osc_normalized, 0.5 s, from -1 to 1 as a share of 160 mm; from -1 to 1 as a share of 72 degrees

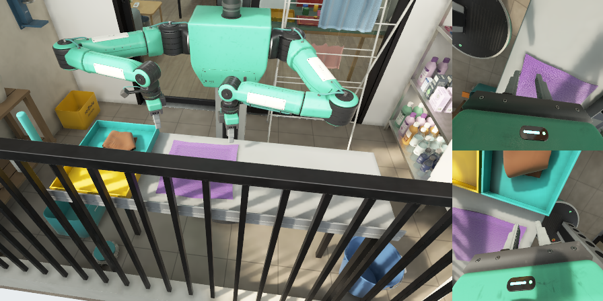R 405 -256 104, 2 0 -100, -89 -45 -2, 34. L 407 32 60, 8 3 -100, 97 25 9, 34. Base. Camera 1257 91 829, -71 -6 -71, -10 100 1

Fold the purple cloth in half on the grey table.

[-0.005, 0.457, -0.249, 0.018, -0.047, -0.175, 0.37, 0.001, 0.002, -0.001, 0.000, 0.000, 0.000, 0.37, 0.000, 0.000, 0.000]
